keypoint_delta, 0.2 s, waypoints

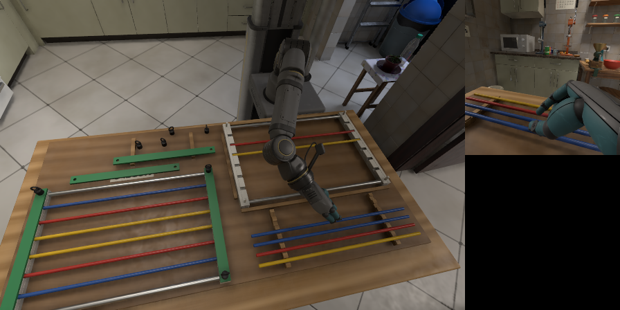R 296 544 219, 73 68 -6, 10 -19 -98, 6, tips 12 26 105, 13 52 105, 5 37 62. Base. Camera 612, 5 82 58, 100 -6 0

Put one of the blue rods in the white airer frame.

R501516494500500500500498491t500501500i500499500m500499499 B500499500
